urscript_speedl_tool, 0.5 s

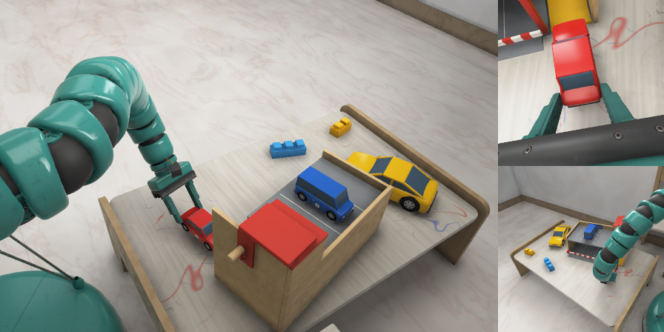R -130 815 707, 42 82 -39, -68 -1 -74, 57. Camera 1127, 2 68 74, 100 -3 0

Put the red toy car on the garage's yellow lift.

speedl(in_tool([0.051, 0.000, 0.038, 0.00, 0.00, 0.00]), a=5)
rq_move(162)
